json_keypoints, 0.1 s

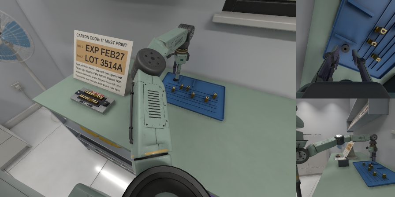R 896 81 876, 0 0 -100, -94 -34 0, 38. Base. Head 21 46. Camera 231 28 1320, 64 24 -73, 35 -94 0
{"arm": {"points": [895.7, 81.7, 995.7, 923.0, 91.4, 875.7, 868.7, 71.5, 875.7]}, "base": [0.0, 0.0, 0.000], "head": [0.360, 0.811]}

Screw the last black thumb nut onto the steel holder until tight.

{"arm": {"points": [895.7, 81.7, 989.7, 923.3, 90.4, 869.7, 868.4, 72.5, 869.7]}, "base": [0.0, 0.1, 0.000]}
